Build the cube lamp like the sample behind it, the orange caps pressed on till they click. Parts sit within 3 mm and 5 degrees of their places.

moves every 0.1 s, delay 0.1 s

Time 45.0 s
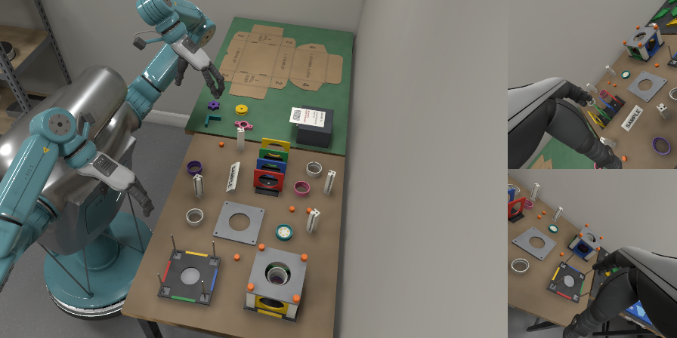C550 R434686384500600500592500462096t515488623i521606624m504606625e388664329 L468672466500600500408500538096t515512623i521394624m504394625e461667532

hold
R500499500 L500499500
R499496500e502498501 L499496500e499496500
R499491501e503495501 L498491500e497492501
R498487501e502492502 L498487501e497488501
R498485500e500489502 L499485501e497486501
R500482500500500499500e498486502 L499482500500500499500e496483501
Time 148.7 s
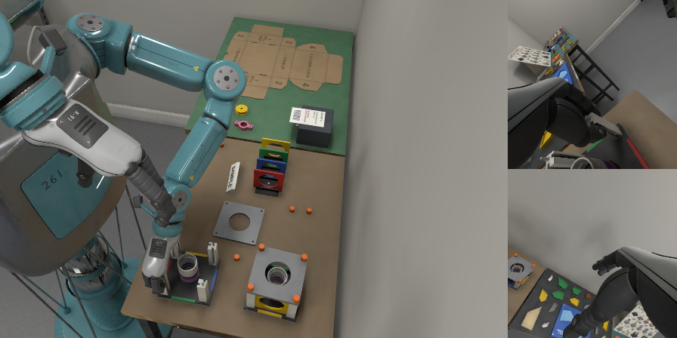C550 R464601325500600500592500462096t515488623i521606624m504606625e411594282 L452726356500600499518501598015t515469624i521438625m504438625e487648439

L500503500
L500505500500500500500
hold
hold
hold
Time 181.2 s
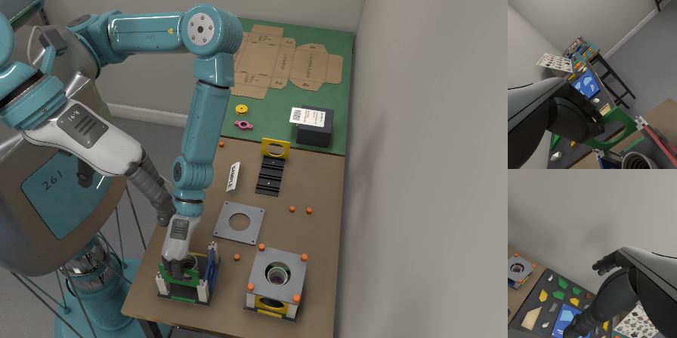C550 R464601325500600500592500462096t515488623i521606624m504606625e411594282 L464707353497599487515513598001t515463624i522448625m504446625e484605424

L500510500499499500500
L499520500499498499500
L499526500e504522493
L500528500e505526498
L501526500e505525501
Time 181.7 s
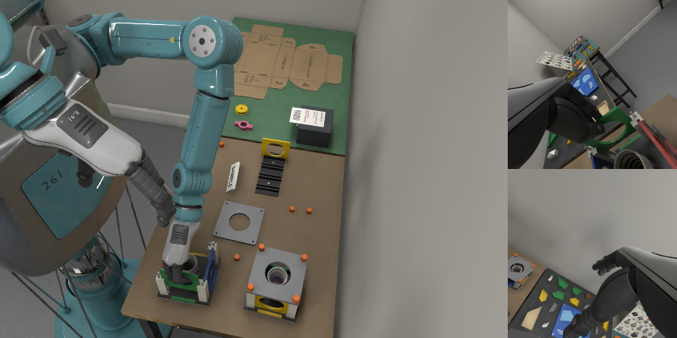C550 R464601325500600500592500462096t515488623i521606624m504606625e411594282 L464714353498599486513514598001t515463624i522448625m504446625e485611422

L500521500e503520500
L500514500
L500508500
hold
Lt502491497
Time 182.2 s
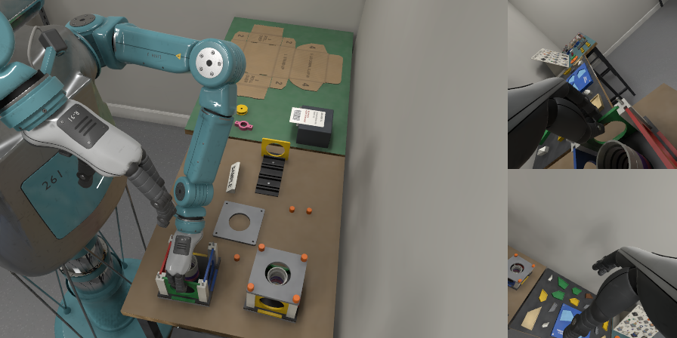C550 R464601325500600500592500462096t515488623i521606624m504606625e411594282 L464724353498599486513514598001t515463624i522448625m504446625e486621422

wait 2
L500501500t500496499i499503499m500502499
Lt499500500i500501500m500501500
Lt500501500i500499500m500499500
L500501500t500502500i500499500m500498500
Lt500502500i500498500m500497500
Lt500503500i500497500m500497500
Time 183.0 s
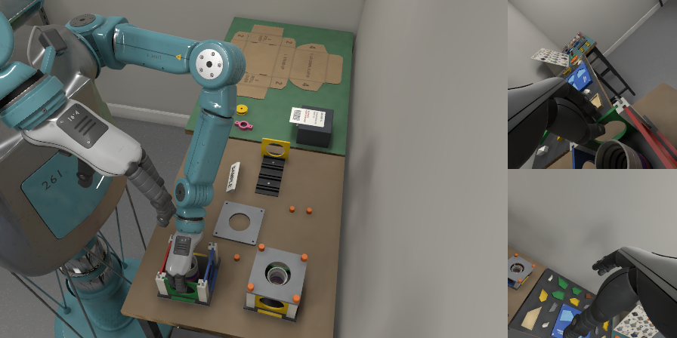C550 R464601325500600500592500462096t515488623i521606624m504606625e411594282 L464724353498599486513514598005t515465624i521446626m504445625e486621422

Lt500505500i500492500m500494500
Lt500499500i500497500m500499500
L500493500t500504500i500493500m500495500
L500484501t500506500i500492500m500492500
L506477513t500507500
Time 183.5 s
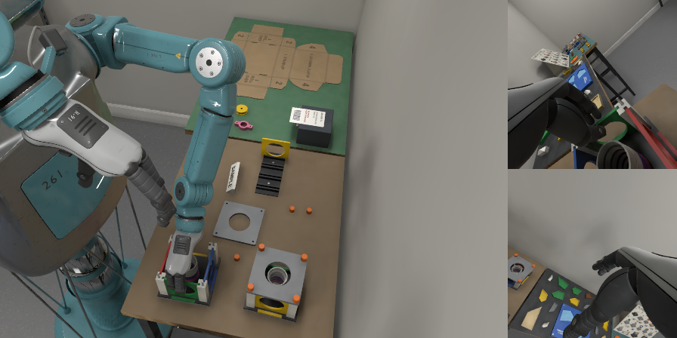C550 R464601325500600500592500462096t515488623i521606624m504606625e411594282 L464722353498599486513514598015t515469624i521438626m504439625e486621422

L513474529501500500500
L520479544e508486558
L524487553502501500500e507498572
L525494557
L525497557502501500500
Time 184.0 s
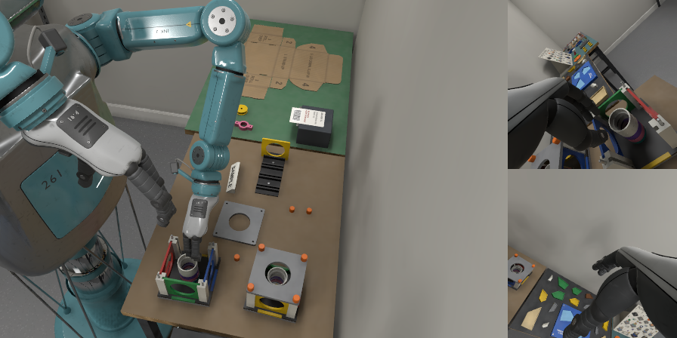C550 R464601325500600500592500462096t515488623i521606624m504606625e411594282 L474712373499599488514512598027t515474624i521432626m504432625e489612444

L525500557503501500500
Re500500501 L526501557e479522571
L526503558502501500500e471532571
L528504558503501500500e466535562
L528504558503501500500e467528547
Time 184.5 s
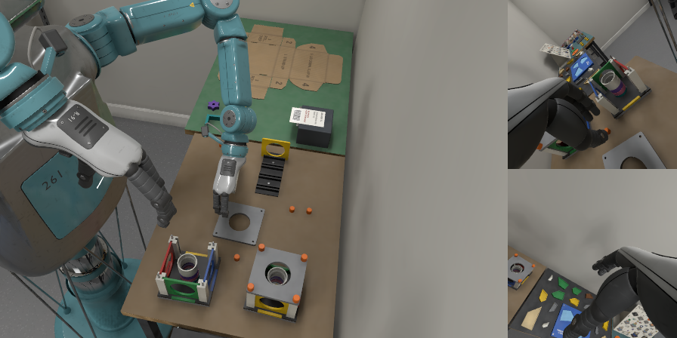C550 R464601325500600500592500462096t515488623i521606624m504606625e410594282 L489712403499600491516509598027t515474624i521432626m504432625e482622483

L527505559503500500500e473517532
L526505558503501500500e479508522
L526505557503501500500e486503514
L525506557503501500500e488502511
L526506557e493503506
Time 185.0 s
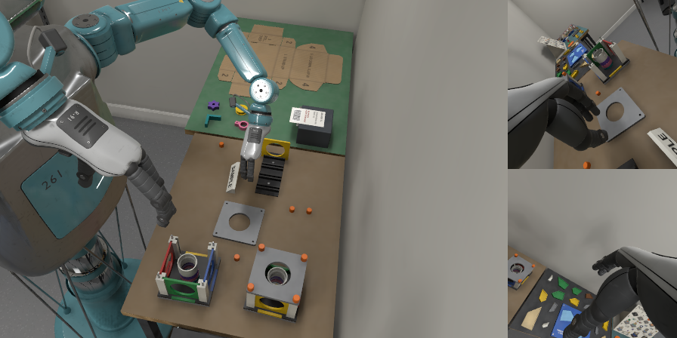C550 R464601325500600500592500462096t515488623i521606624m504606625e410594282 L505715435499600496517504598027t515474624i521432626m504432625e469631500

L526506557502501499500e498505502
L526507557503501499500e503504497
L525508554e507508493
L524508550e508513490
L518509540
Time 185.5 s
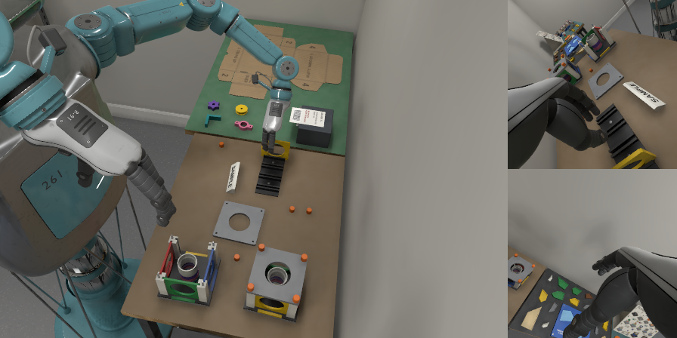C550 R464601325500600500592500462096t515488623i521606624m504606625e410594282 L519718464500600499519502598027t515474624i521432626m504432625e468634501

L512508526502500500500
L507505513
hold
hold
L500506500500500499500t500499500i500502500m500501500
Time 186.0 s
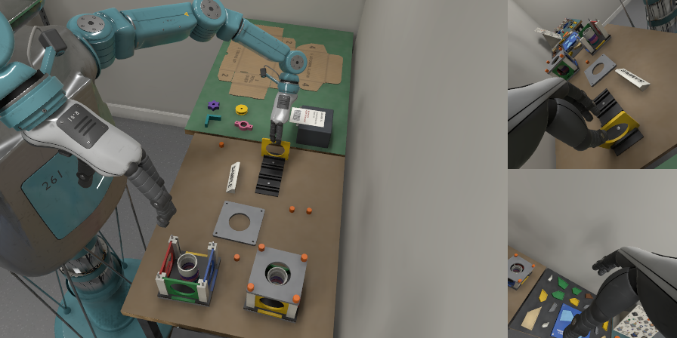C550 R464601325500600500592500462096t515488623i521606624m504606625e410594282 L524721474500600500519500598027t515474624i521432626m504432625e472639496

L500512501t500495500i500506500m500505500e501510497
L500513500e499513497
L500512500t500495500i500506500m500505500
L500508500t500496500i500506500m500505500
L500505500t500496500i500506500m500505500
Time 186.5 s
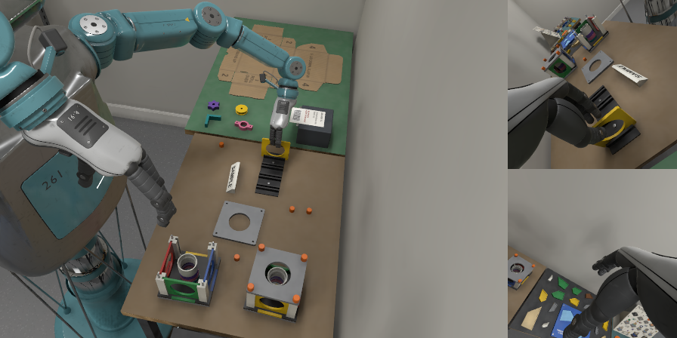C550 R464601325500600500592500462096t515488623i521606624m504606625e410594282 L524727474500600500519500598015t515469624i522439626m504438625e472643495

Lt500496500i500507500m500505500
Lt500496500i500507500m500505500
Lt500496500m500505500
Lt500496500m500505500
L500499500t500498499i499505498m500500499
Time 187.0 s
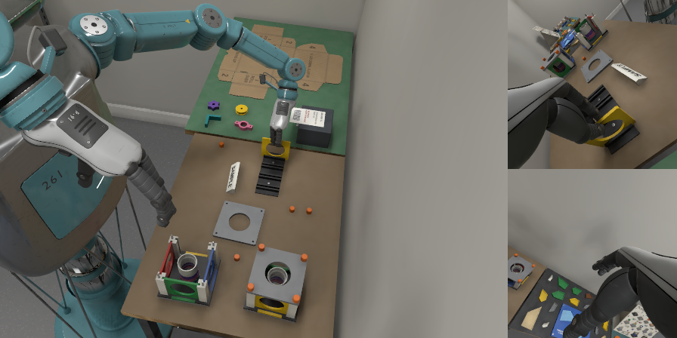C550 R464601325500600500592500462096t515488623i521606624m504606625e410594282 L524727474500600500519500598003t515464625i522447626m504446626e472644494

L500492499t500494498i499507498m500500499
L498484497t501490497i499509497m500501499
L491479484499500500500t501489496m500502499
L483477470497500501500t502489497i499509497m500504499
L476477459494500501500
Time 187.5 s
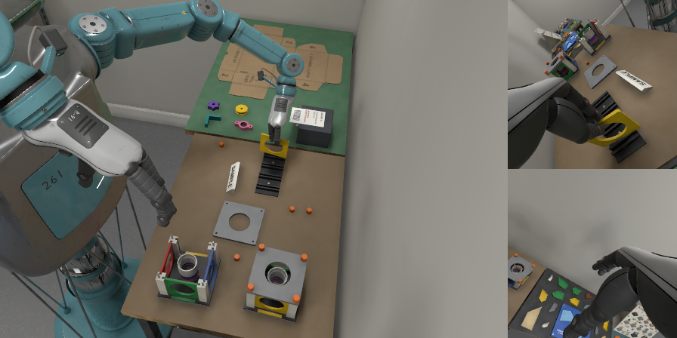C550 R464601325500600500592500462096t515488623i521606624m504606625e410594282 L522720469500600499519501598001t514463624i522449626m504446625e469640498

L472478452492500501500
L470480449491500501500
L470481448491500502500
L469483449490500502500
L469484449489499502500
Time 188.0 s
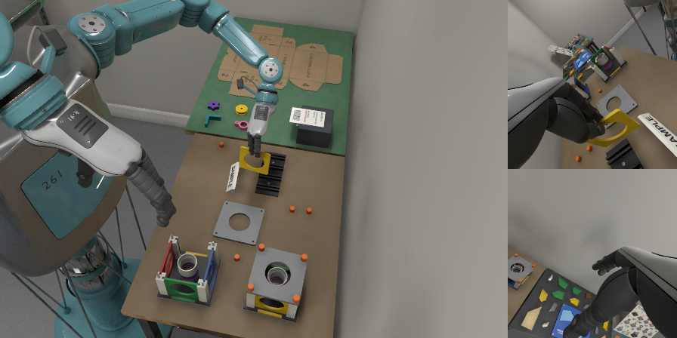C550 R464601325500600500592500462096t515488623i521606624m504606625e410594282 L505709444498599485518515597001t515464625i522450626m504447625e461635507

L469484449489499502500
L470485449489500502500
L470486448489500502500e506501496
L469487448490500502500e510501493
L469488448491500501500
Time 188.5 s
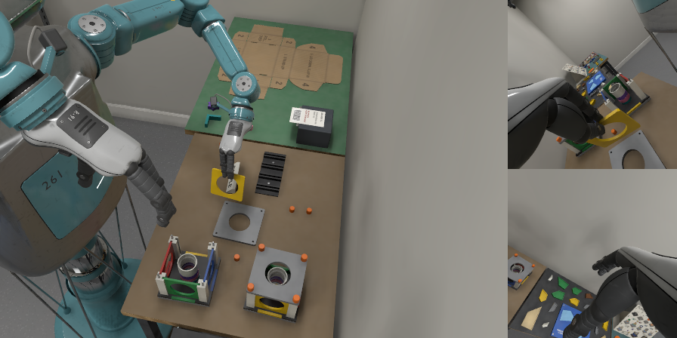C550 R464601325500600500592500462096t515488623i521606624m504606625e410594282 L488701416494594467516534593001t515464625i522450626m504447625e461635507

L469490448491499501500
L471494450492499501500
L474500455494500501500
L482506469
L490509483498500500500
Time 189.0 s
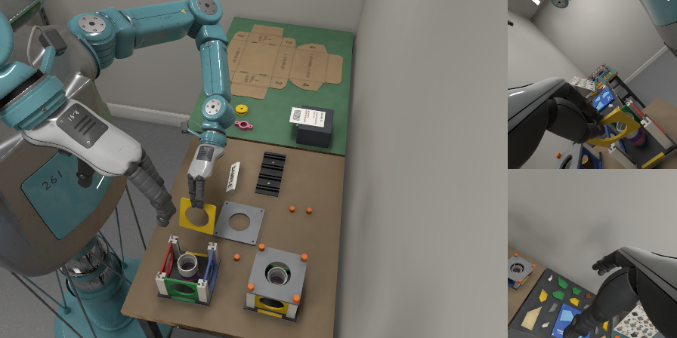C550 R464601325500600500592500462096t515488623i521606624m504606625e410594282 L471698390492589455515546588001t515464625i522450626m504447625e469639499

L496507494
L499503499499500500500
hold
Li499507497m501504497
hold
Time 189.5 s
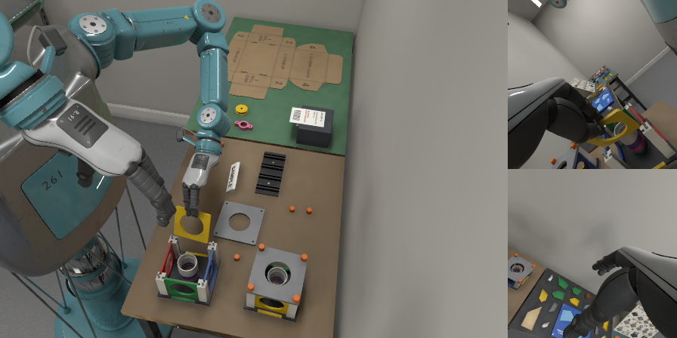C550 R464601325500600500592500462096t515488623i521606624m504606625e410594282 L470701388492588454515547587001t515464625i522450626m504447625e472642496

hold
L500500500e496506502
Le494511503
Le493512504
Le492513503
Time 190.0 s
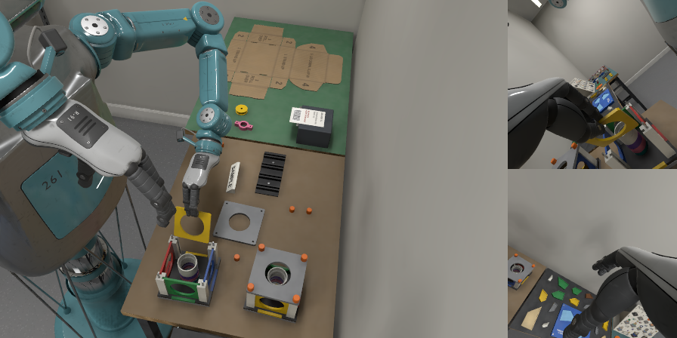C550 R464601325500600500592500462096t515488623i521606624m504606625e410594282 L470701388492588454515547587001t515463625i522449626m505447624e470644496

Le491514503
Le491515502
Lt502488496e491516502
Le490516502
Le489517501
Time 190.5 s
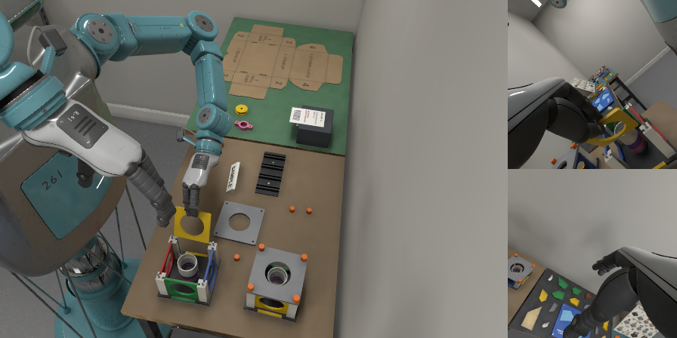C550 R464601325500600500592500462096t515488623i521606624m504606625e410594282 L470701388492588454515547587000t515463624i522449626m505447624e466652498

Le488518500
Le488519499
Le487520498
L500501500498496501500e486516501
L500501500495489502500
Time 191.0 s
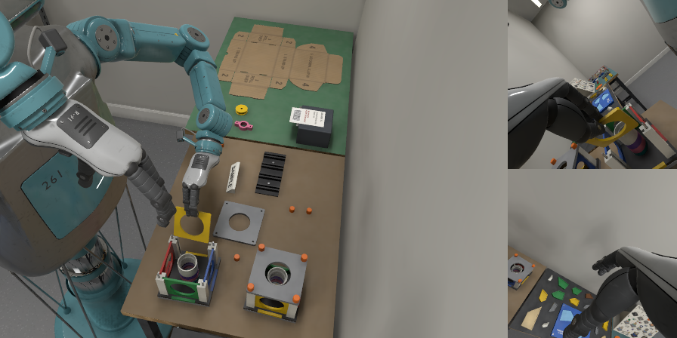C550 R464601325500600500592500462096t515488623i521606624m504606625e410594282 L470701388492588453514547587000t515463624i522449626m505447624e459662498

L499503499495489502500
L500506500497494501500
L500509501
L500509501
L500508502
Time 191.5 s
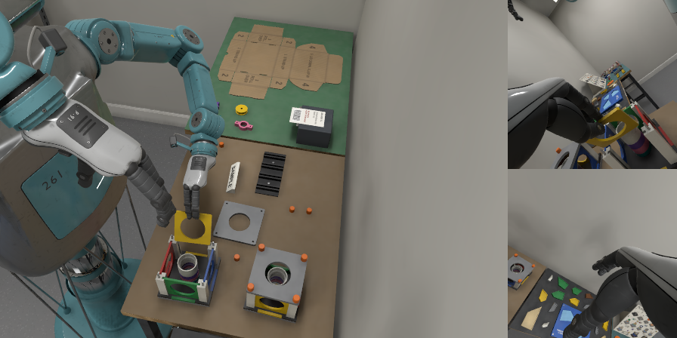C550 R464601325500600500592500462096t515488623i521606624m504606625e410594282 L470703388496585448502552585000t515463624i522449626m505447624e455664501

L501505504
L501503504
L500502504
L499500500505500499500
L498498493511501499500
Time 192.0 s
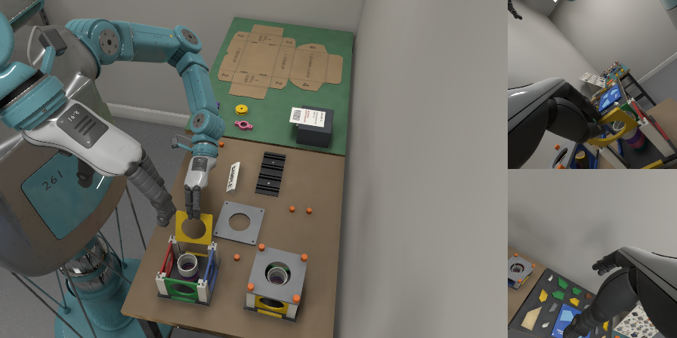C550 R464601325500600500592500462096t515488623i521606624m504606625e410594282 L470706389496586449502551586000t515463624i522449626m505447624e453664501

L498496487517501498500
L498497483521500497500
L499498481522499497500
L499501481523499497500
L498504483520499497500t503488496
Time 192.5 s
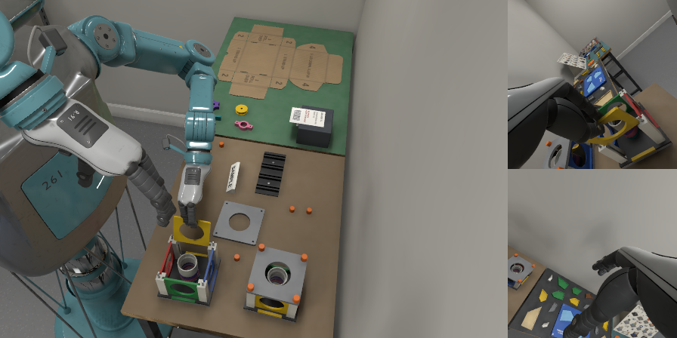C550 R464601325500600500592500462096t515488623i521606624m504606625e411594282 L469704383501598480505520598000t515463624i522449626m505447624e463668489

L497507489
L497508495503500500500
hold
hold
hold
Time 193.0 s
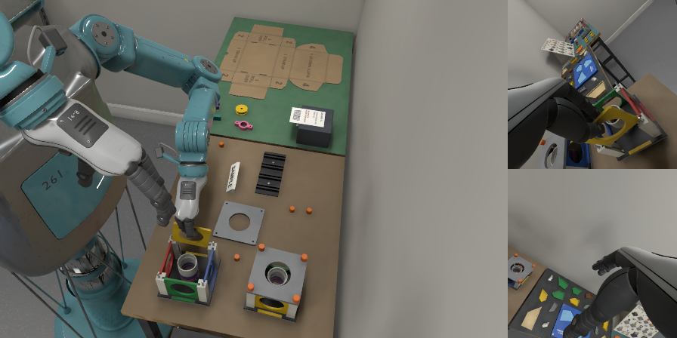C550 R464601325500600500592500462096t515488623i521606624m504606625e411594282 L469706379504600494505506600000t515463624i522449626m505447624e469672477

L497495499501504491500
L496490501499507484500
L498491507487505489500
L500498515475502499500
L501503520469501504500
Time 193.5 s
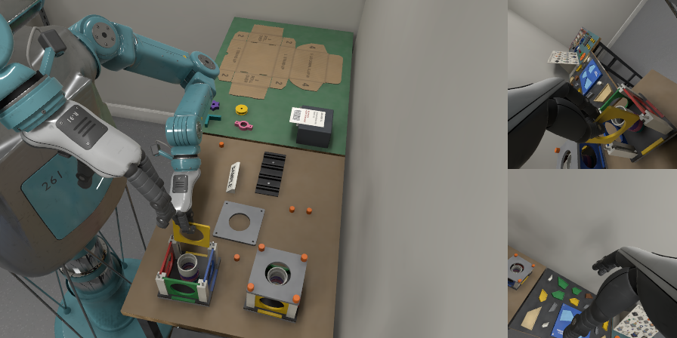C550 R464601325500600500592500462096t515488623i521606624m504606625e410594282 L468703380517597481512517598000t515463624i522449626m505447624e467671481

L502505520470500504500
L504503513480499502500
L504501505492498501500
hold
hold
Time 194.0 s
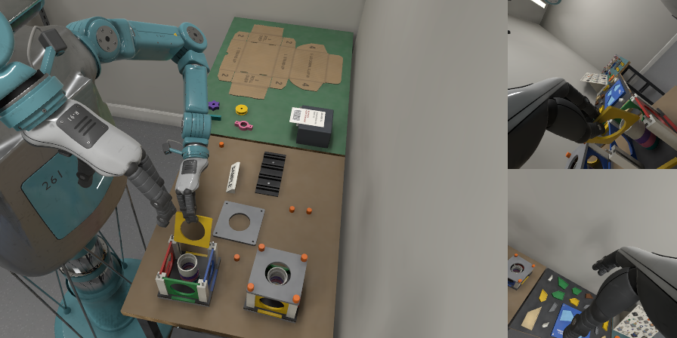C550 R464601325500600500592500462096t515488623i521606624m504606625e410594282 L469704385512585449510550586000t515463624i522449626m505447624e457661500

L498500503500499499500
L497501506500497497500
L498504505
L499507503
L500506503
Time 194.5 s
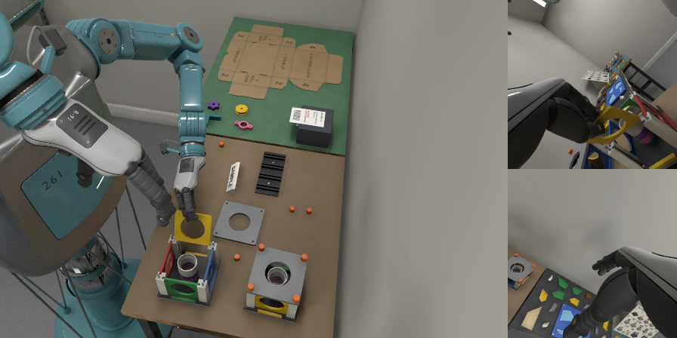C550 R464601325500600500592500462096t515488623i521606624m504606625e411594282 L469705387516584449509550586000t515463624i522449626m505447624e454662502

L501504504
L501502504
L500501502502500500500
L499500496509500499500
L498498489516500498500
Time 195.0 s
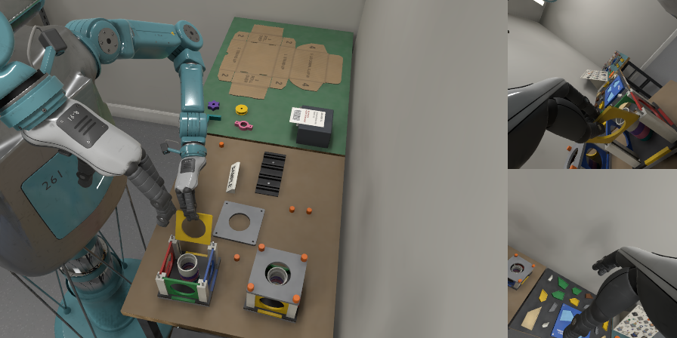C550 R464601325500600500592500462096t515488623i521606624m504606625e410594282 L469707389516586451509548587000t515463624i522449626m505447624e454661503

L498496485520500498500
L499497483522499497500
L499500482523499497500
L498502483522500497500
L498504488514500498500
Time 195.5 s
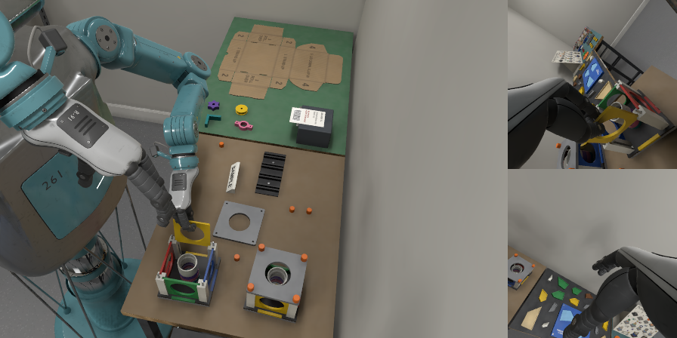C550 R464601325500600500592500462096t515488623i521606624m504606625e411594282 L468707381522597486510512599000t516463624i522449626m505447624e460675485

L499505494
L500504499
hold
hold
hold
